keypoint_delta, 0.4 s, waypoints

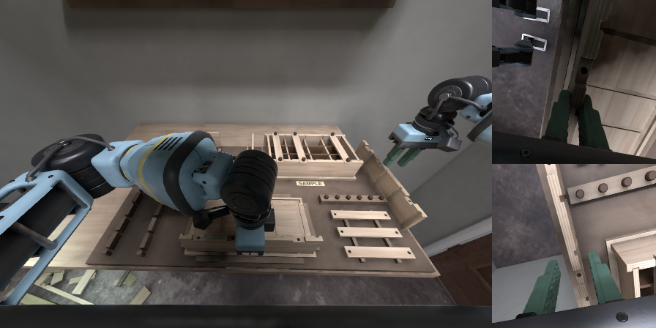R 461 354 363, -1 100 1, -100 -1 2, 34. L 10 391 146, 2 100 -1, 2 1 100, 12. Base. Head 0 45. Camera 1369, 0 71 71, 100 0 0

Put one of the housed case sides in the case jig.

R500500500 L501505500498499488498499511 B500500500 E501500
